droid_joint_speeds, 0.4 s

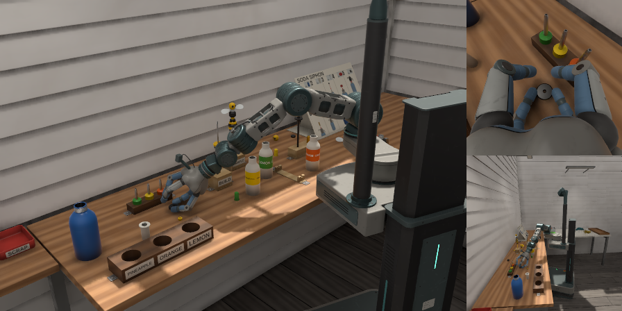R joints 9 -93 66 67 11 -2 145, 359 643 34, 27 72 -64, 50 -68 -54, 49, tips 0 -33 156, 31 0 156, 0 35 156, -34 0 157. Torso joints 585. Base. Camera -1090 977 859, 85 -34 -41, -38 -92 -3

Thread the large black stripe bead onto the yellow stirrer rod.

[0.03, -0.02, -0.13, 0.04, 0.00, 0.09, -0.02, 0.79, 0.000, -0.001, 0.003, 0.009, 0.000, 0.002, 0.000, 0.007, 0.004, -0.011, 0.000, 0.004, 0.000, 0.000, 0.000, 0.000]
